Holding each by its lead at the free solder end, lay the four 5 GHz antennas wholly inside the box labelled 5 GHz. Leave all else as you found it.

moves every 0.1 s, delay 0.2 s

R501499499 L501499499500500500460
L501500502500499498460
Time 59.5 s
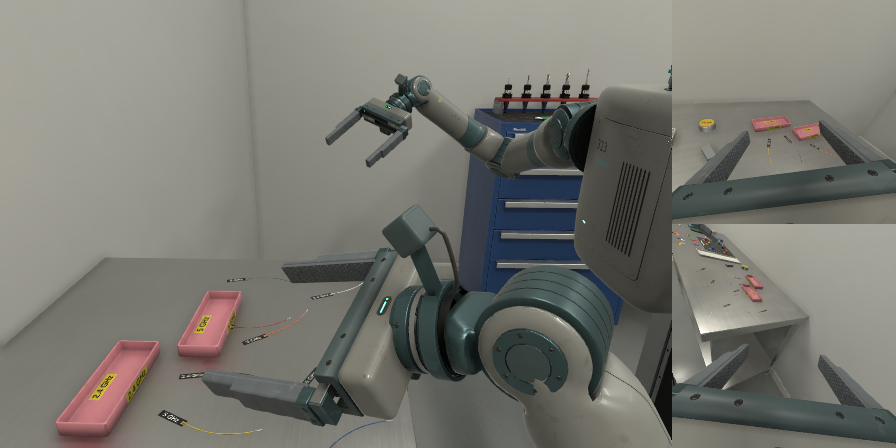C521 R504558531431549446430475567128e621572574 L477559345422532554543465583128e575605283

L502502507501498495460
L503506517501496489460
L505510528502493483460
L506514539502488476461
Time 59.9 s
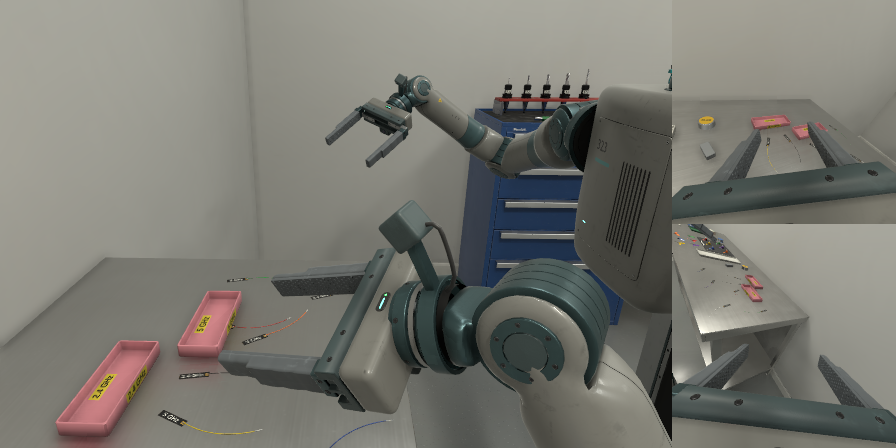C521 R504558530431549446430475567128e621572574 L477560346422533553541464584086e574604284

R501499500 L507517546503484472500
L507517551502481470500e429464530
L508518552501479470500e429452529
L508518551500477471500e432444530
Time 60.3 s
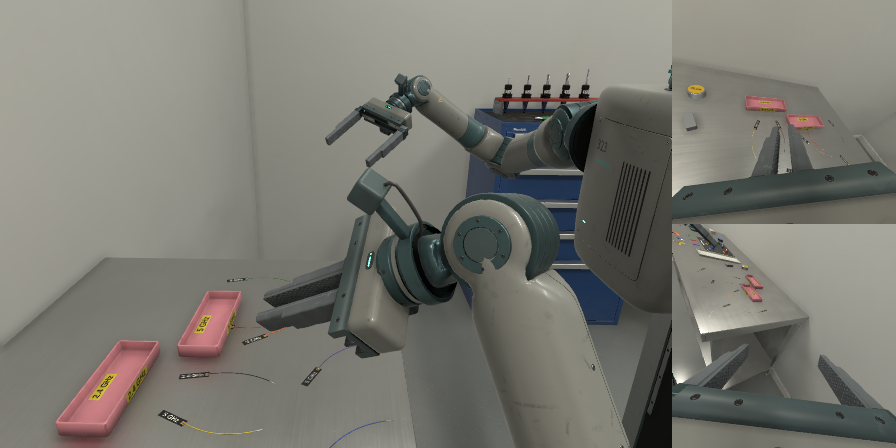C521 R504558531431549446430475567128e621572574 L479565360428554543516452586016e559599289

L509519550499475472500e435444538
L508519551498474474500e440445545
L509519552497473475500e445438547
L508519553496472477500e451431548
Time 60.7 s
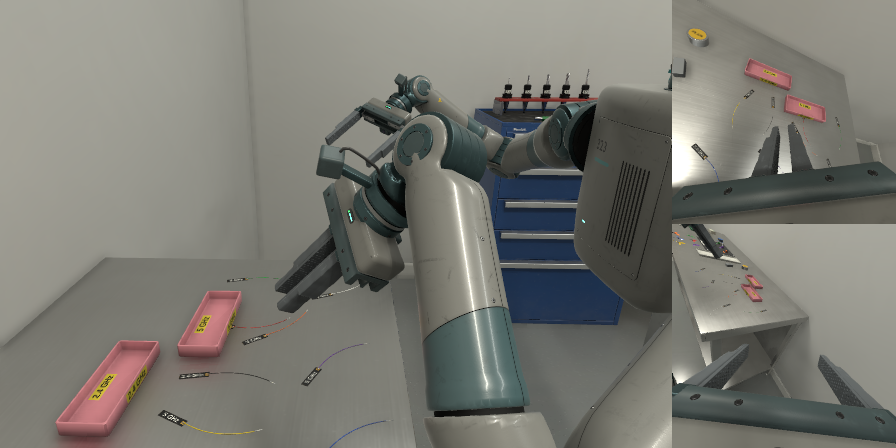C521 R504558531431549446430475567128e621572574 L481572378441577525476454585016e535582301

L509519552495470479500e457429552
L508519551493469481500e463433562
L509519551492468483500e470442571
L508518549491470485500e478452574
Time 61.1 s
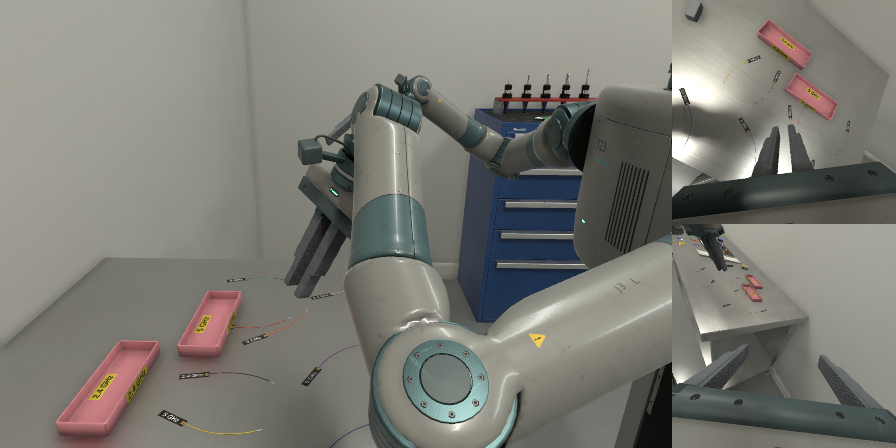C521 R504558531431549446430475567128e621572574 L484579397459591502438470572016e517560318

L508516546491472488500e486464571
L506512536492478491500e492473561
L505509525494484495500e496483545
L503505514497491498500
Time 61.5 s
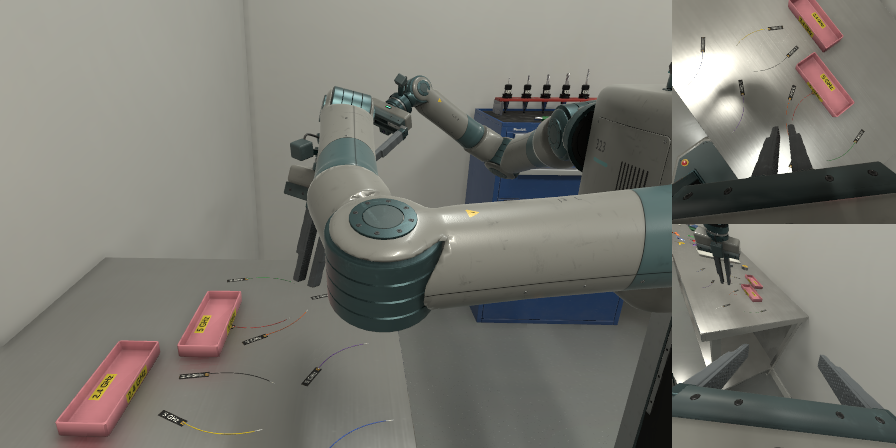C521 R504558531431549446430475567128e621572574 L486585412476595482414489550016e509542342

hold
hold
hold
hold
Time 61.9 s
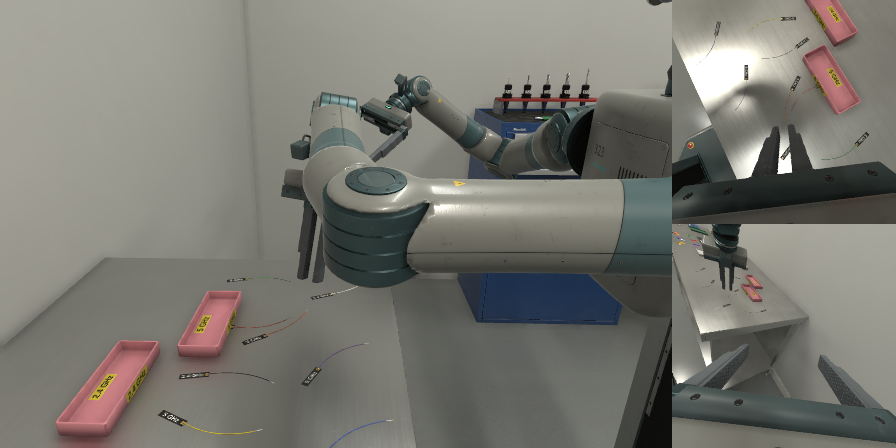C521 R504558531431549446430475567128e621572575 L487587419484595473407496537016e508537354

L501500499501500499500
L500504499503500498500e500502496
L499509498506500496500e500501489
L498516496511500494500e501503476
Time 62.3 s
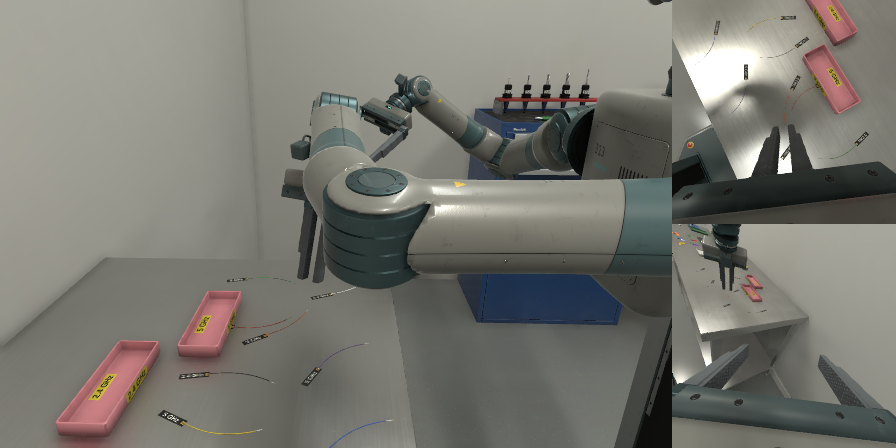C521 R504558531431549446430475567128e621572575 L487587419485595474407496538016e508537354

L497521495515501492500e502506468
L497523495518501490500e504510461
L497524496518501490500e505516464
L498520497513500493500
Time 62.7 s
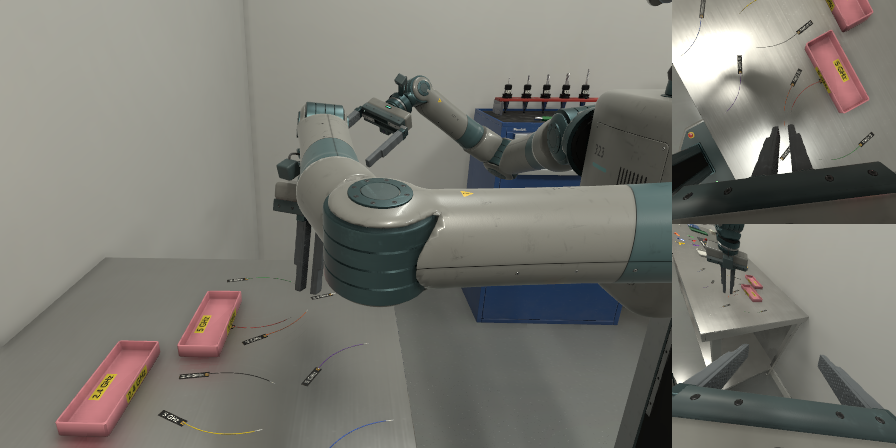C521 R504558531431549446430475567128e621572575 L486593418492599486407498537016e508538347

L500515498
L501508499
L501503499501500500500
hold
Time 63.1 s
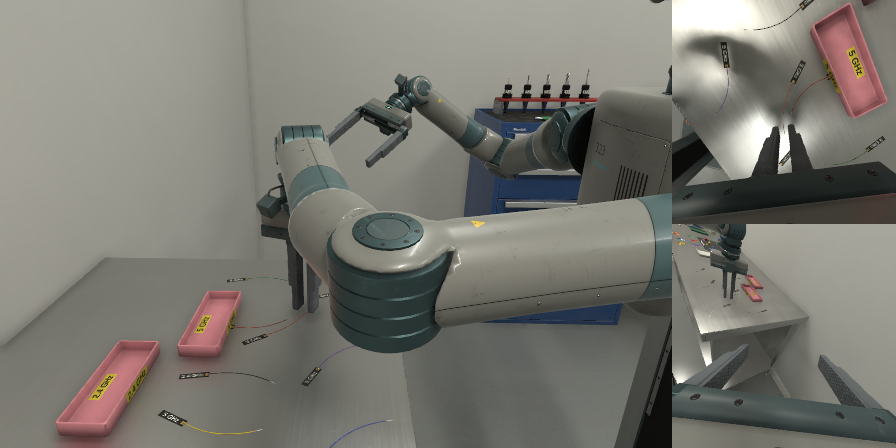C521 R504558531431549446430475567128e621572575 L485600417500600500407500538016e509543337

hold
hold
hold
hold
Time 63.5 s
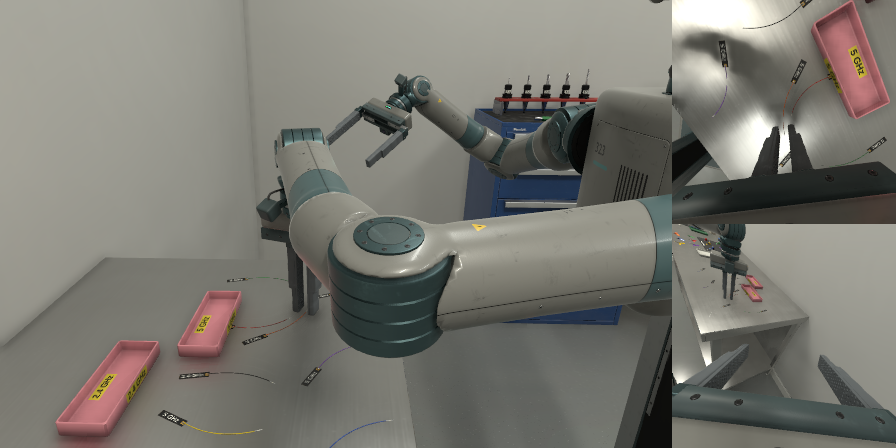C521 R504558531431549446430475567128e621572575 L485601417500600500407500538016e510544336

hold
L502498499
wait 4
L501501499500502500500
L502502500500503500500
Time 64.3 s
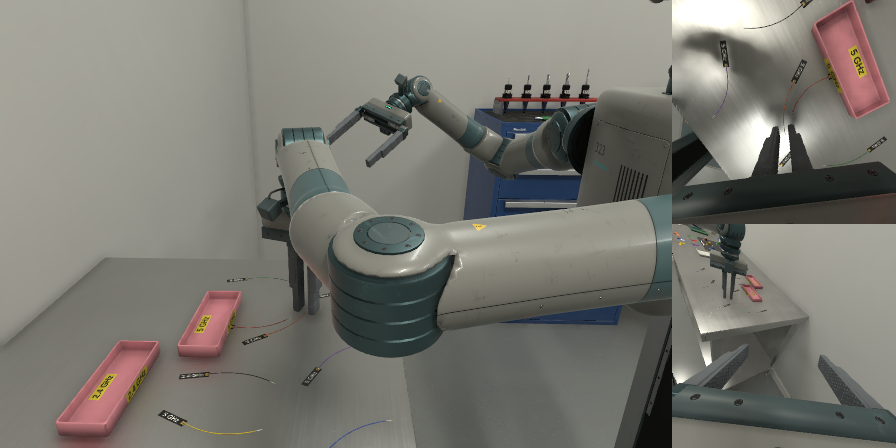C521 R504558531431549446430475567128e621572575 L485600417500600500407500538016e510544336

L502504500
L502504500
L501505499
L501505499
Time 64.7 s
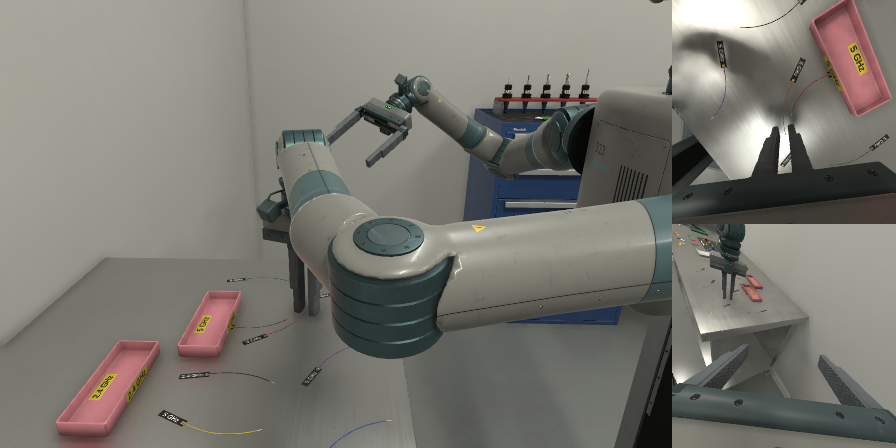C521 R504558531431549446430475567128e621572575 L485602418500600500408500540016e510544336

L501499499
hold
hold
hold
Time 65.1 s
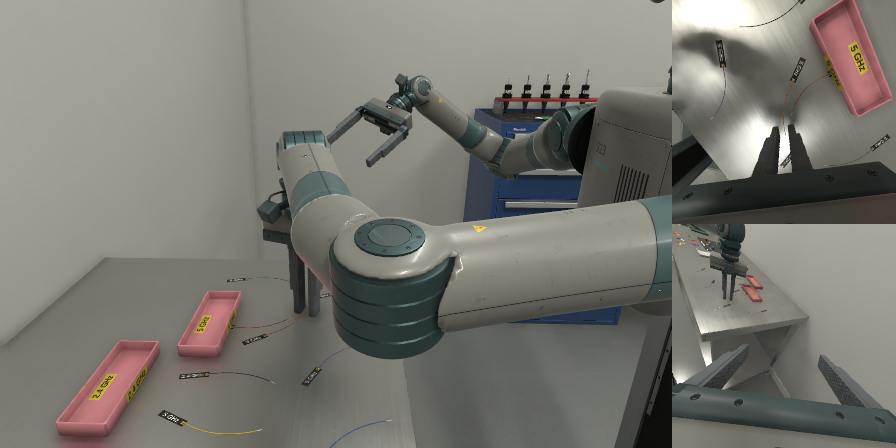C521 R504558531431549446430475567128e621572575 L485602418500600500408500540016e510544337

hold
hold
L501500499500501500496
hold
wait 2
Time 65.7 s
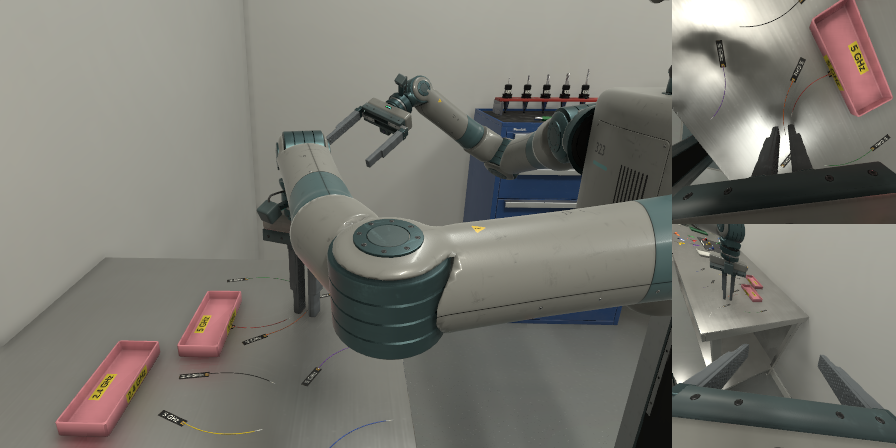C521 R504558531431549446430475567128e621572575 L485602418500600500409500540012e510544336

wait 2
L501500499500500500497
hold
L501500499500500500497
hold
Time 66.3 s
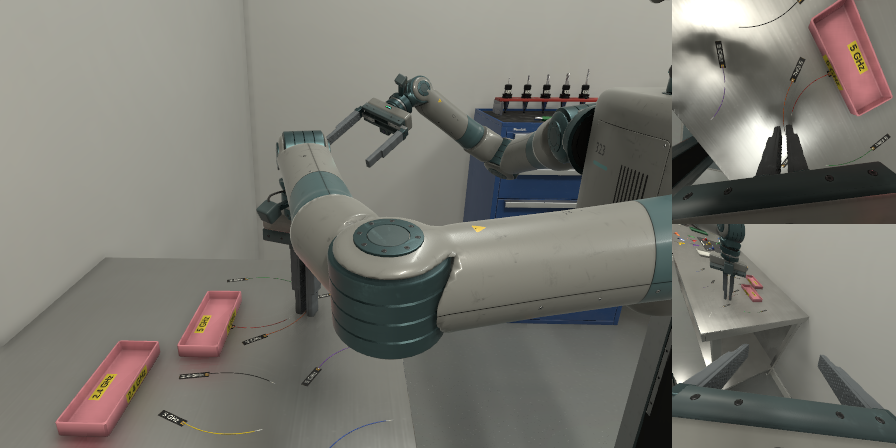C521 R504558531431549446430475567128e621572575 L485602418500600500409500541008e510544337

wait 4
L501496499
L500491498500501501500
L498481496498506505500
L496472494497512510500
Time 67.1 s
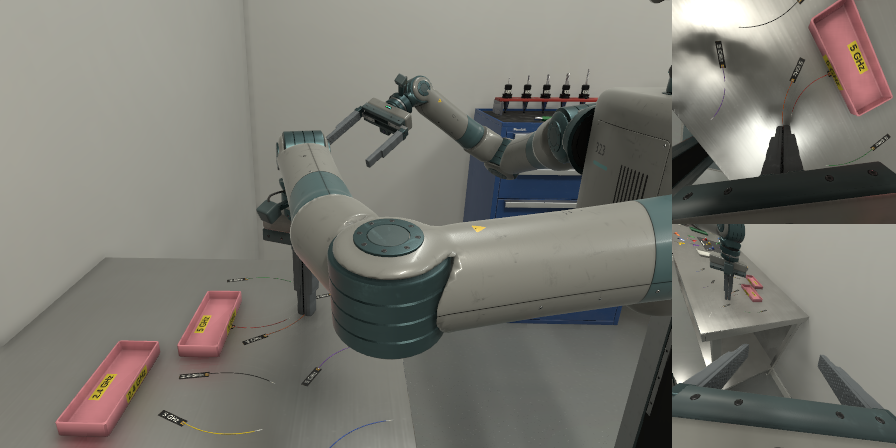C521 R504558531431549446430475567128e621572575 L485602418500600500409500541001e510544337

L494463492494519514500
L493458491492522517500
L492456490490523517500e502452498
L491457490489523517500e504449496
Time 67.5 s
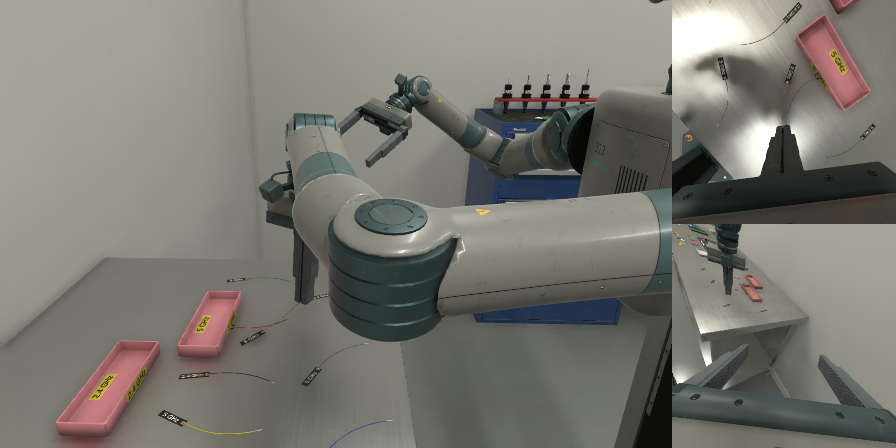C521 R504558531431549446430475567128e621572575 L484594416491600497414493551001e509538336

L488460488488523516500e505453497
L486466488488523515500
L485476489490524509500
L487484491492526503500
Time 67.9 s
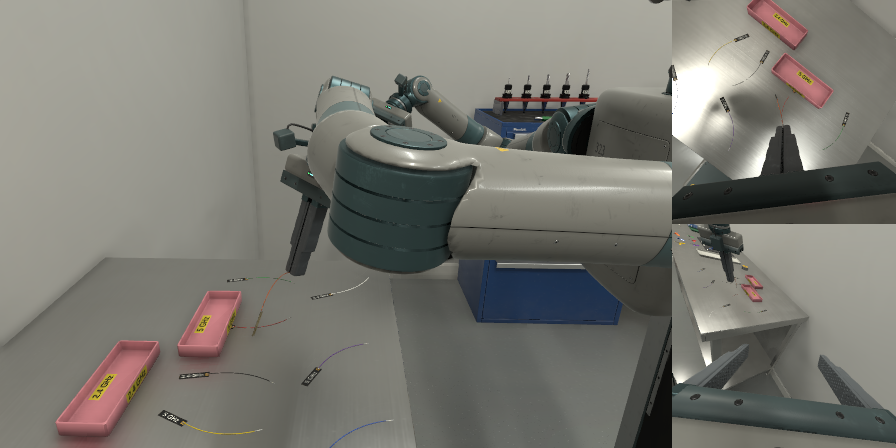C521 R504558531431549446430475567128e621572575 L480579413469595491434486574001e510522335

L488490492494528497500
L489493493496530495500
L490495493497530495500
L490496493497530495500
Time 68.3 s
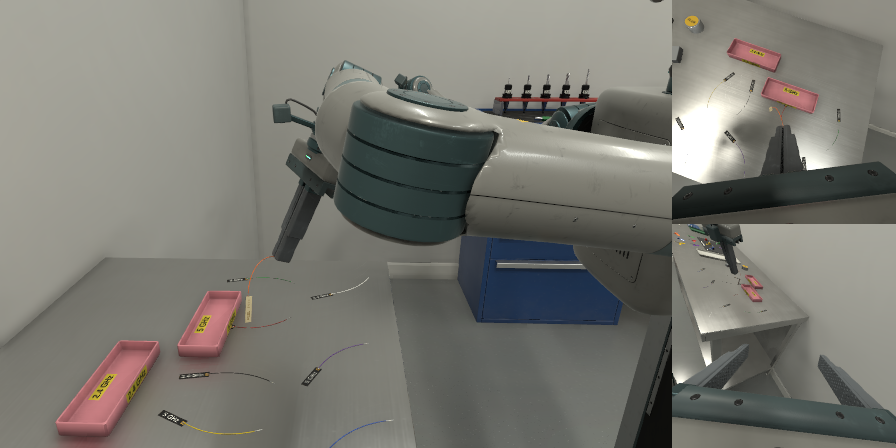C521 R504558531431549446430475567128e621572575 L475573410460591492461491592001e512517331

L489497493498530496500
L488497493498531497500
L487498493499531498500e503512485
L487499493499531499500e503515485
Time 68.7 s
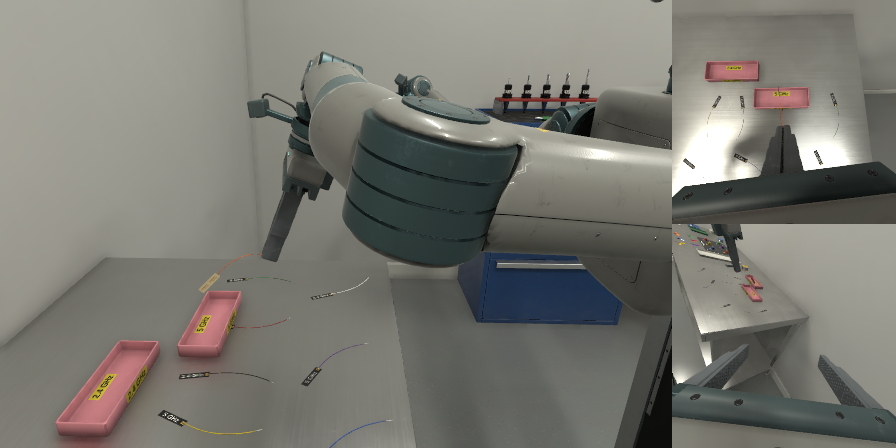C521 R504558531431549446430475567128e621572575 L471571408465594502495496600001e514518324

L487500492499531499500e503514486
L486500492499531500500
L487500492500531501500
L486500493500531502500
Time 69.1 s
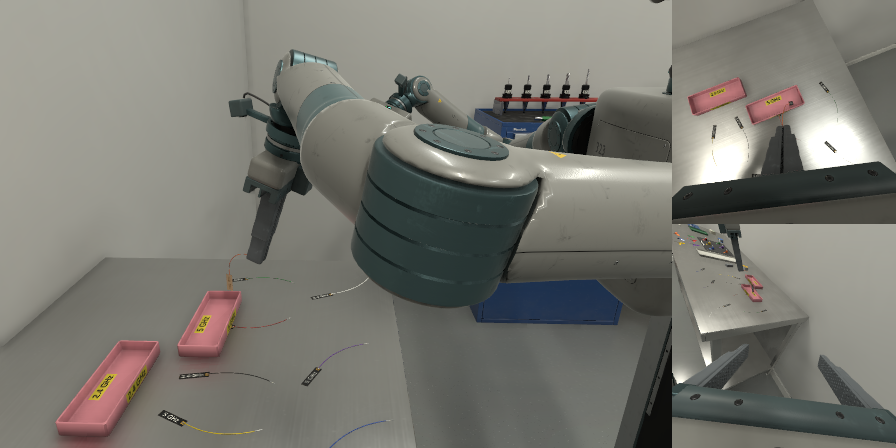C521 R504558531431549446430475567128e621572575 L467571406470594513532497595001e515522318

L486500493501531503500
L486500492501531504500
L486500492501530504500
L486500492502530505500
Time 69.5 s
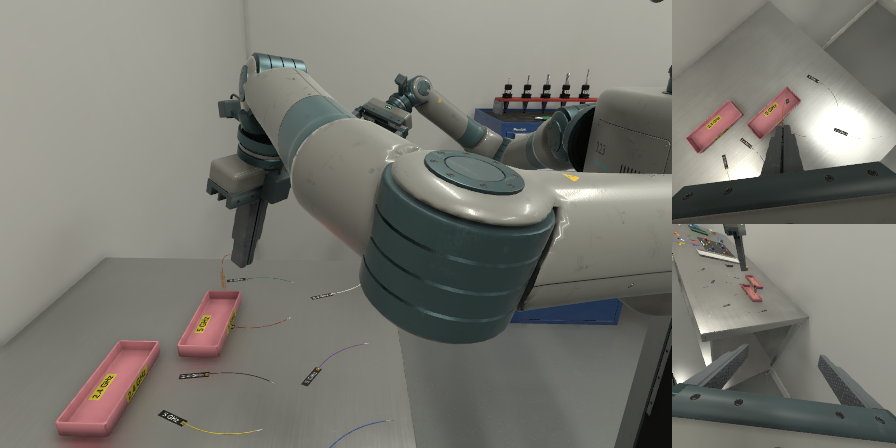C521 R504558531431549446430475567128e621572575 L462571404475594521561498580001e516525314

L487501493502530506500
L487501493503530507500
L486499492503530508500
L487500492503530508500
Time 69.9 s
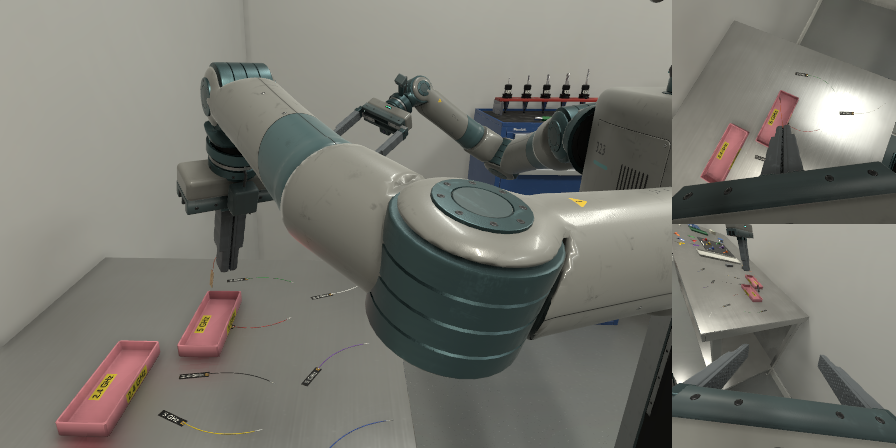C521 R504558531431549446430475567128e621572575 L456572401481593532587501549001e517529311

L487499493503528508500
L488500494503526508500
L491500495503520507500
L494500496503514505500
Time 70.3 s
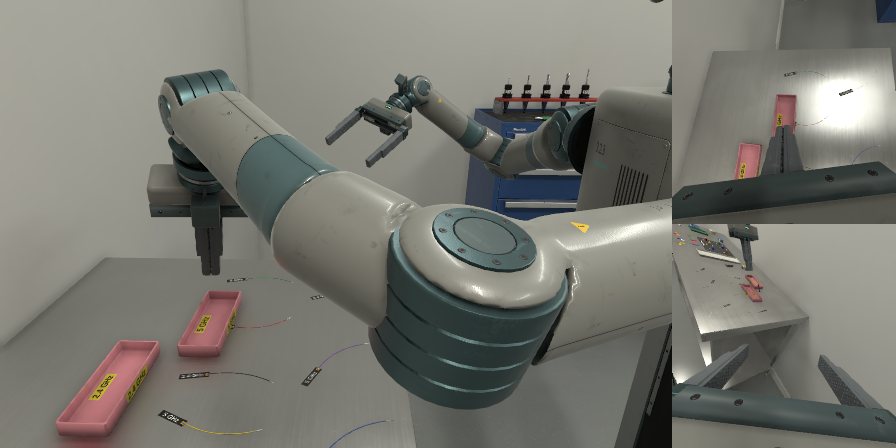C521 R504558531431549446430475567128e621572575 L452572399486590542598509516001e517533310

L497499497502508503500
hold
hold
hold
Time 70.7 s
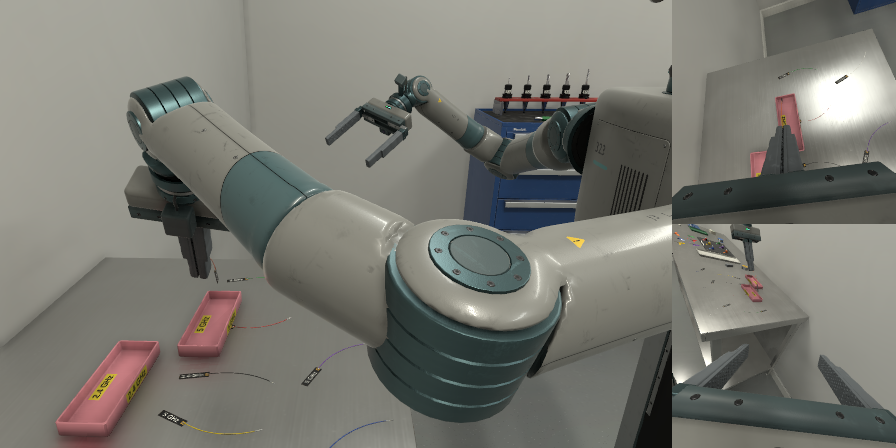C521 R504558531431549446430475567128e621572575 L449572398489587547599515496001e517535310

hold
hold
hold
hold
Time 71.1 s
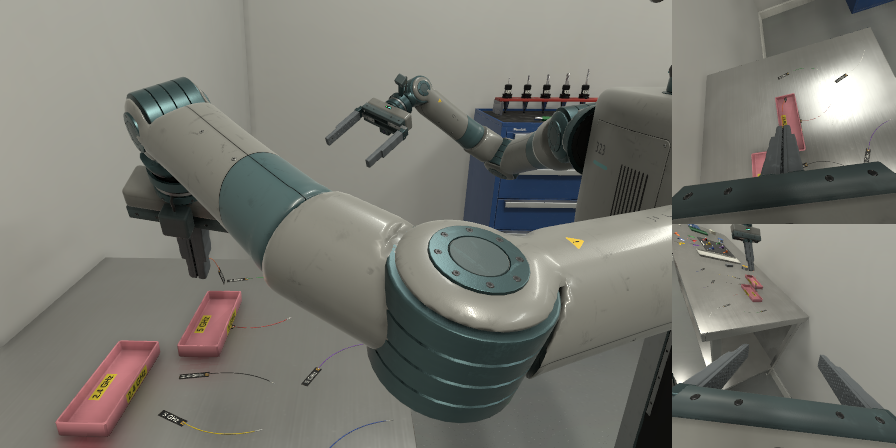C521 R504558531431549446430475567128e621572575 L448572398489587548599515495001e517536310

hold
hold
hold
L501503499
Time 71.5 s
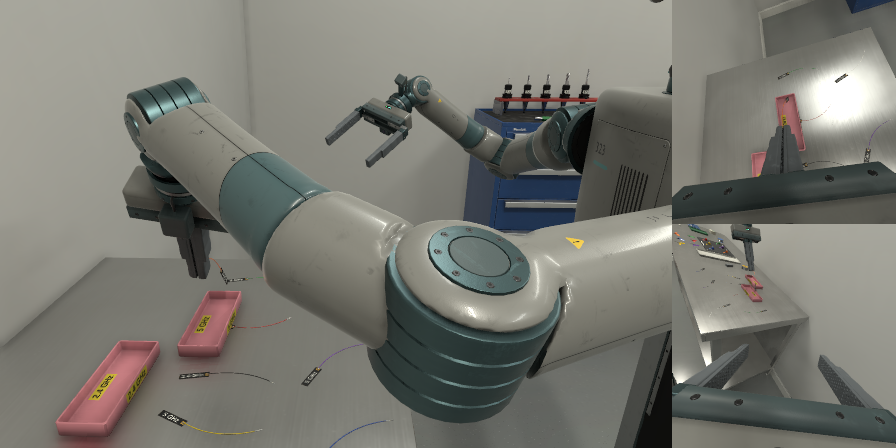C521 R504558531431549446430475567128e621572575 L448572398489587547599515495001e517536310

L501509499500499500500
L501518500500498500500
L501525500500496500500
L501530499499495500500
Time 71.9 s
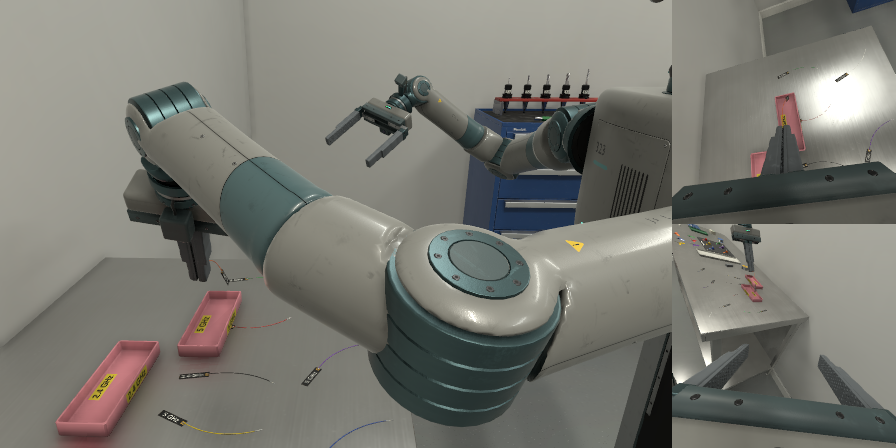C521 R504558531431549446430475567128e621572575 L448574398489587547599515496001e517536310

L500531497498494499500
L499528493493492496500
L499524491489489494500
L499522490486486493500
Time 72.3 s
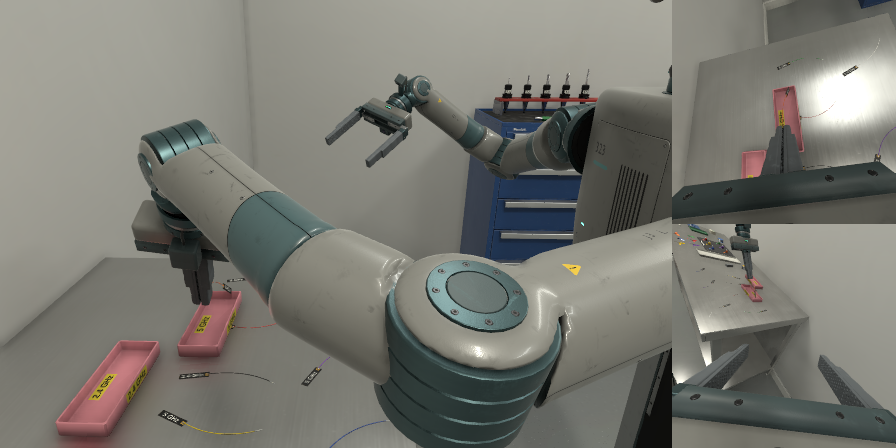C521 R504558531431549446430475567128e621572575 L448583398487588546599515501001e518541309

L500522490485485493500
L501522492485485493500
L501521494486485494500
L502518496488487495500
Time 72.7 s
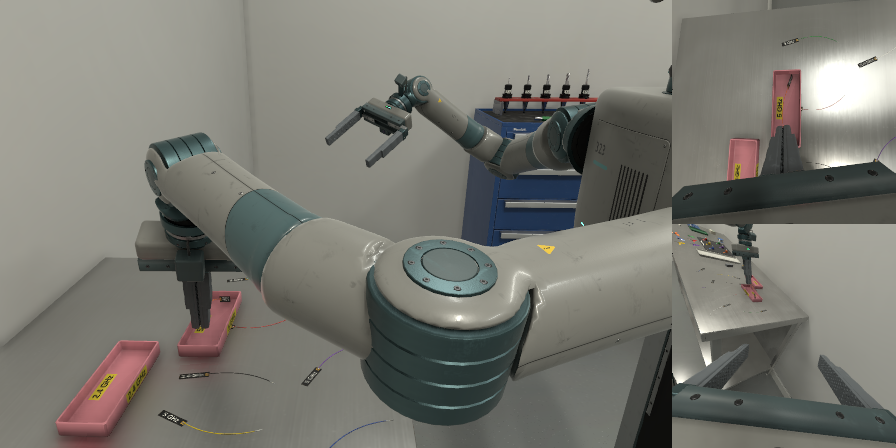C521 R504558531431549446430475567128e621572575 L448593395489595529599507516001e516540314

L501512497491490497500
L501506498
L501502498497498500500
L501500499
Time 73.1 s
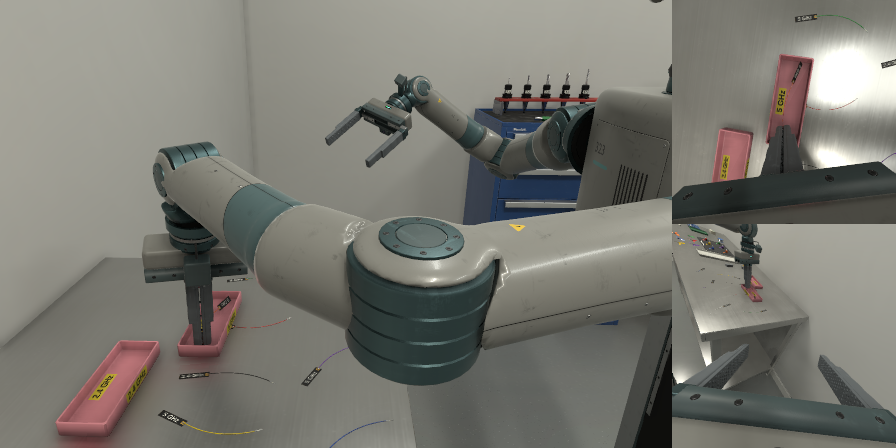C521 R504558531431549446430475567128e621572575 L448599393491599514596504529001e513539322

hold
hold
hold
hold
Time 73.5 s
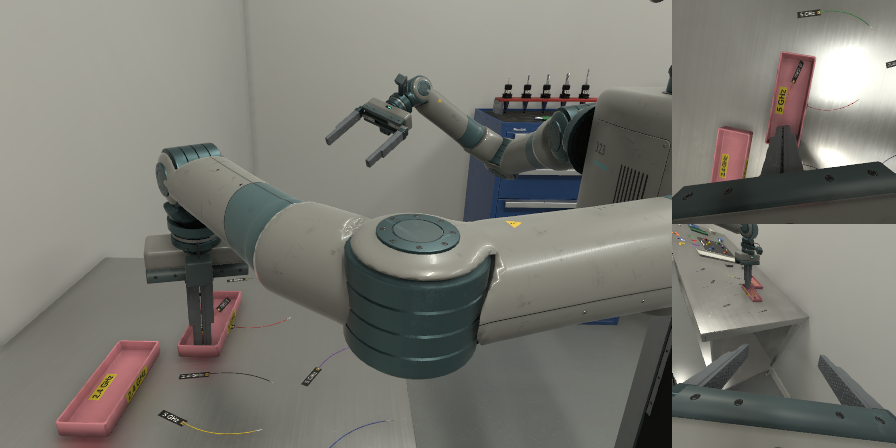C521 R504558531431549446430475567128e621572575 L448600393491599512595505530001e512538323

hold
hold
hold
hold
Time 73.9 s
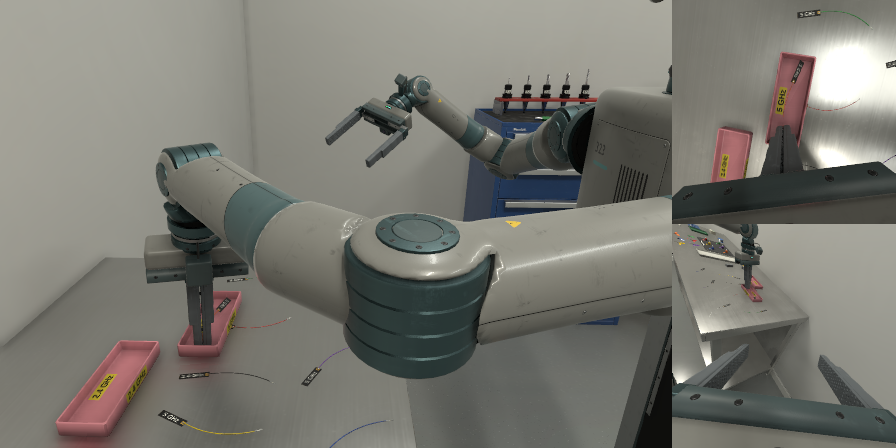C521 R504558531431549446430475567128e621572575 L448600393491599512595505530001e512538323

hold
hold
hold
hold
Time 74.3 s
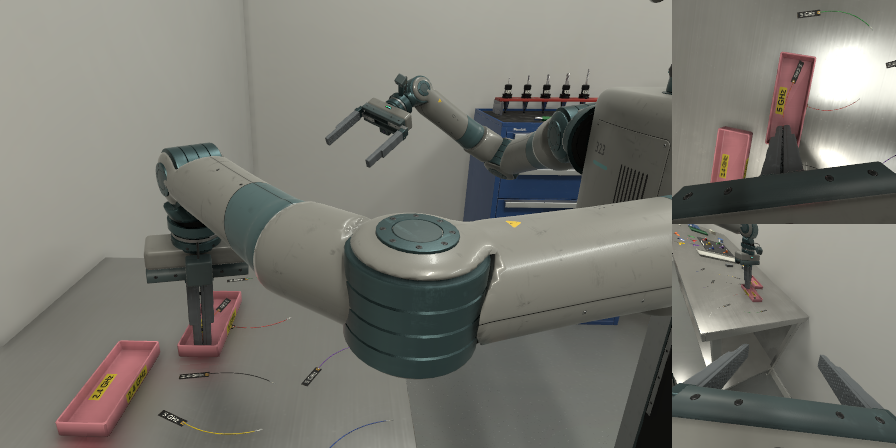C521 R504558531431549446430475567128e621572575 L448600393491599512595505530001e512538323

hold
hold
hold
hold
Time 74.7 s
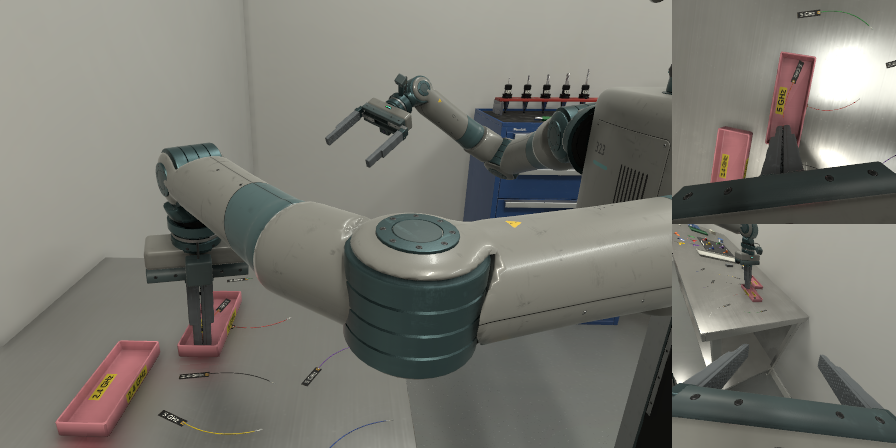C521 R504558531431549446430475567128e621572575 L448600393491599512595505530001e512538323

hold
hold
hold
hold
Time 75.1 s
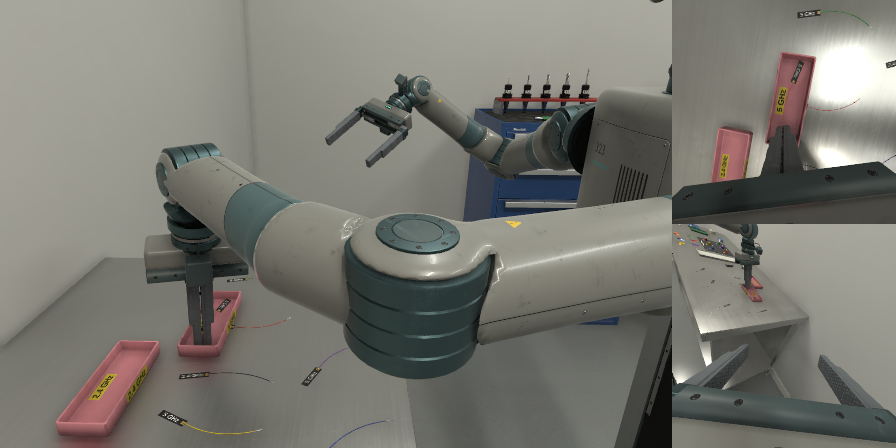C521 R504558531431549446430475567128e621572575 L448600393491599512595505530001e512538323

hold
hold
hold
L501499499500500500508
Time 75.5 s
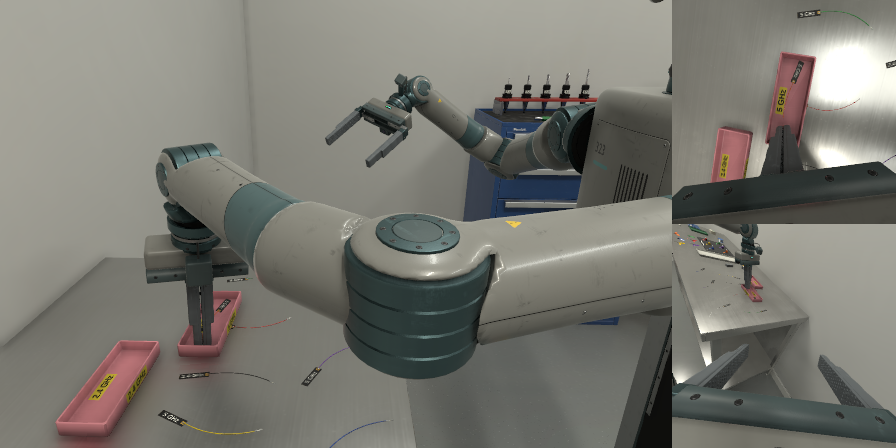C521 R504558531431549446430475567128e621572575 L448600393491599512595505530001e512538323

hold
hold
hold
L501498499
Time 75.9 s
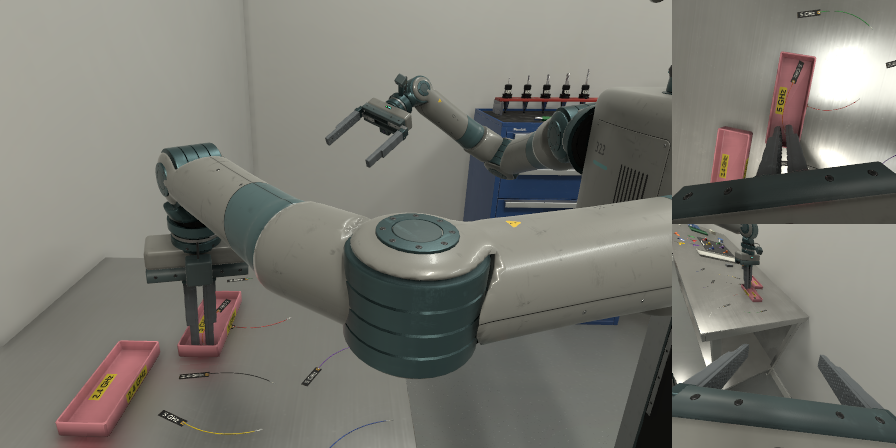C521 R504558531431549446430475567128e621572575 L448600393491599512595505530008e512538323

L501494499
L501488499
L502478500
L503470502501499500508
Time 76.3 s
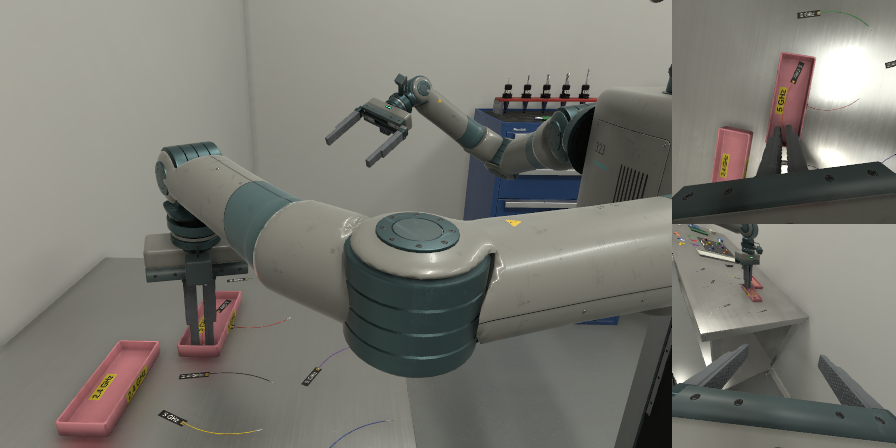C521 R504558531431549446430475567128e621572575 L448599393491599512595505530008e512538323

L509468510501496500500
L515471520502492501500
L524481534502488502500
L529489543504484503500e497492511
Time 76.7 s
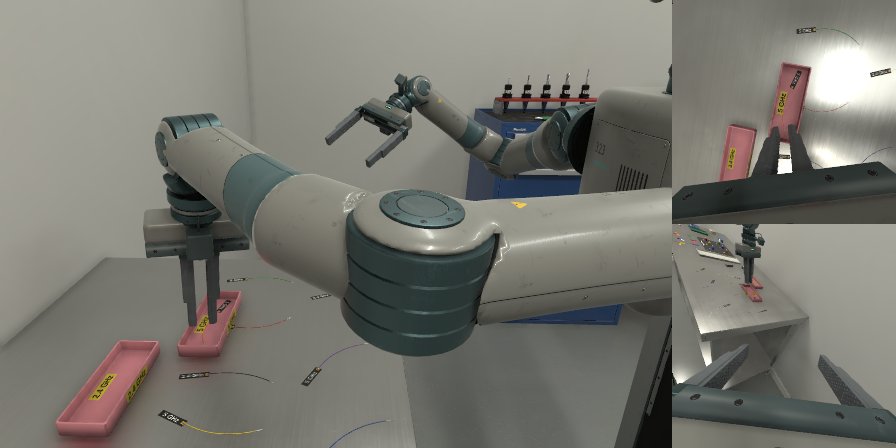C521 R504558531431549446430475567128e621572575 L449589395490599513595505532016e512534323

L533495550505482503500e496496515
L535497551505481503500
L536498552505482503500
L535500551506482502500
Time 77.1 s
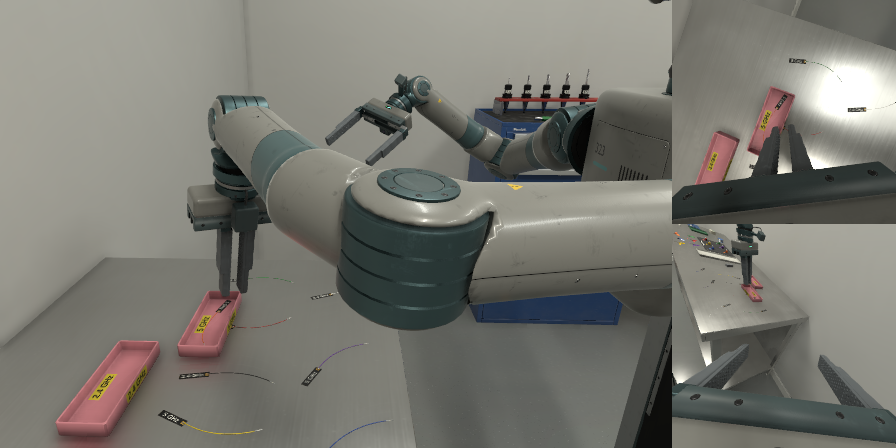C521 R504558531431549446430475567128e621572575 L459586410484598514587506549016e512530326

L535504551507482502500
L533508549507481502500
L530512544506483502500
L526514537506486502500
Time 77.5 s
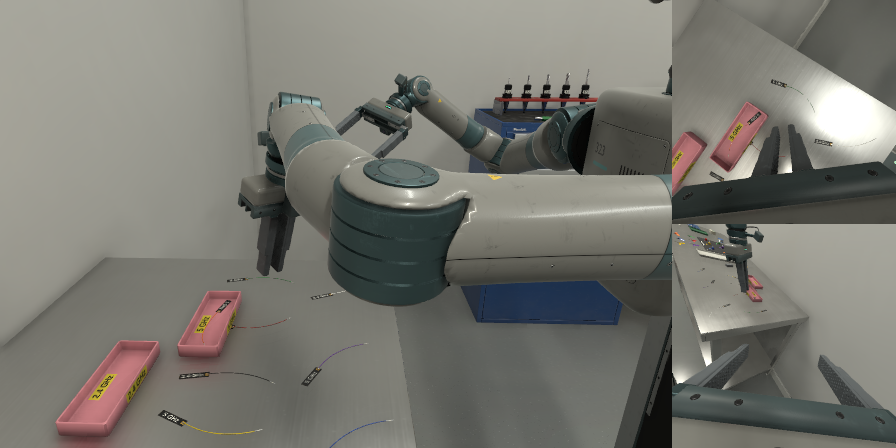C521 R504558531431549446430475567128e621572575 L470586428478596517574505568016e510530334

L519512526505490501500
L513509516503493501500
hold
hold
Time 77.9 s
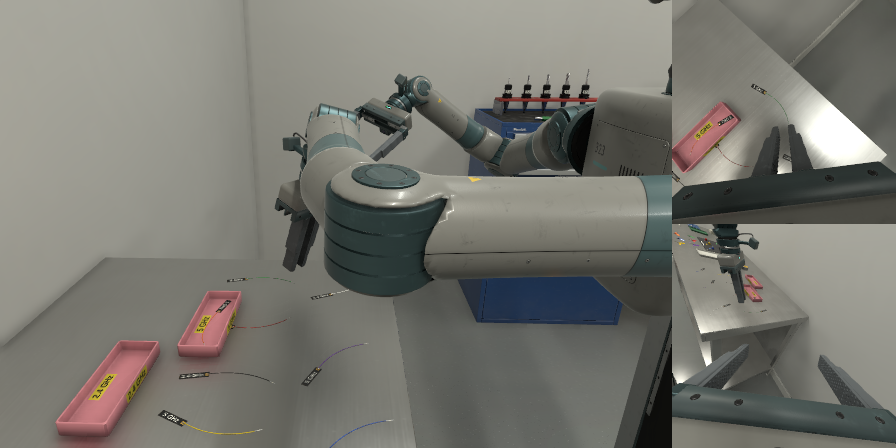C521 R504558531431549446430475567128e621572575 L479591440473594519561502579016e508534343

L501499500501500500500
hold
hold
L499502500498499497500
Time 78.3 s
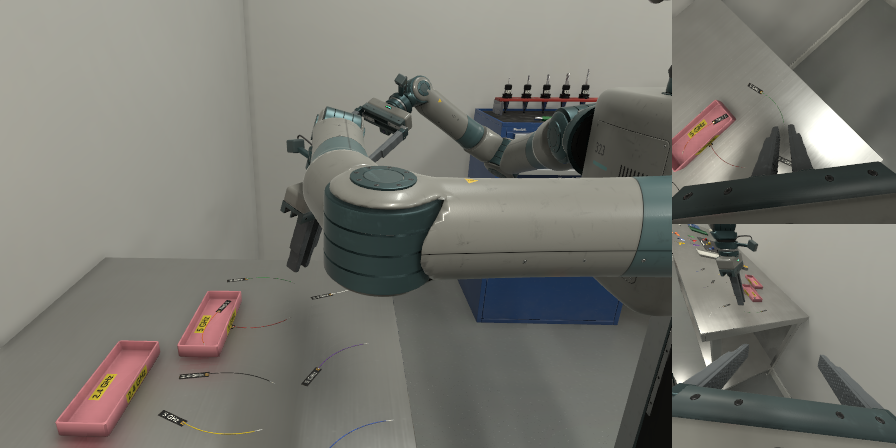C521 R504558531431549446430475567128e621572575 L480592442473594519560501580016e508535345

L498505501495499493500
L496509502492498488500
L495512503490498485500
L495513503489497483500
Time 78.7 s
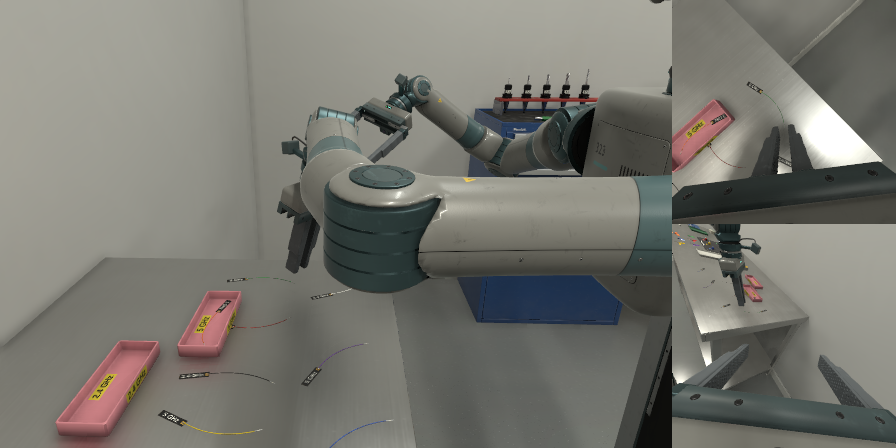C521 R504558531431549446430475567128e621572575 L479593442477596516559501581016e508535347

L496513503489497483500
L498512502492498488500
L499512501
L500511500498500498500
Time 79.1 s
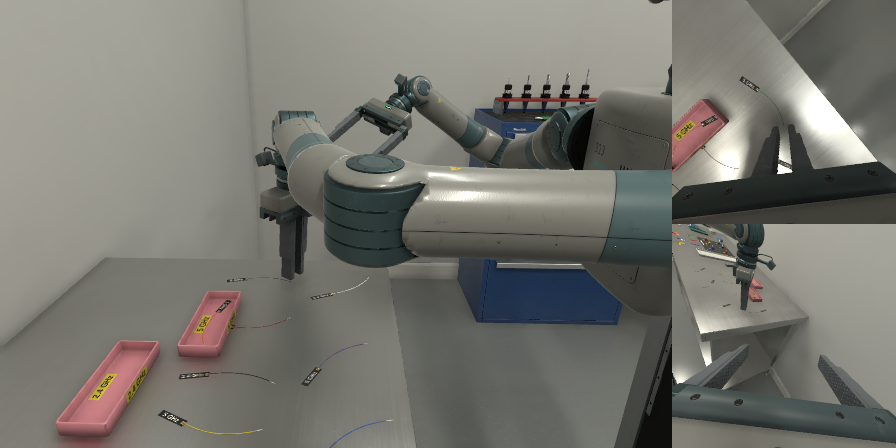C521 R504558531431549446430475567128e621572575 L477598444497600503557500582016e508535360

L500508499
L500504499500500500500
hold
L501500499501500501495
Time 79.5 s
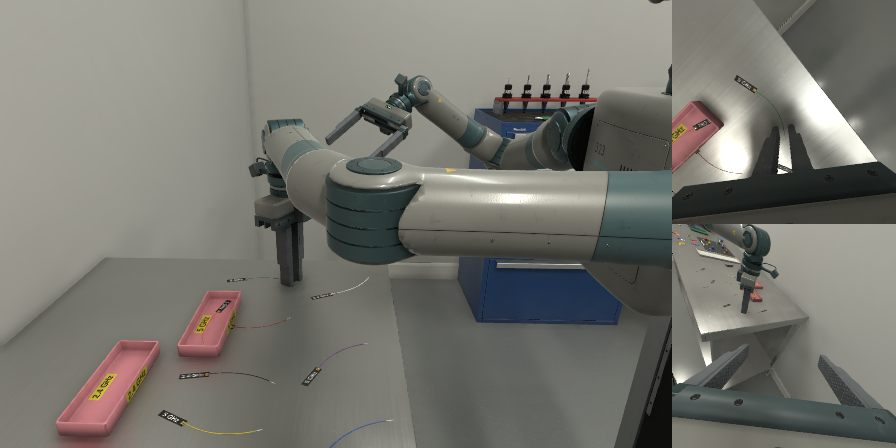C521 R504558531431549446430475567128e621572575 L477601444500600500556500583016e508537365

hold
hold
hold
hold
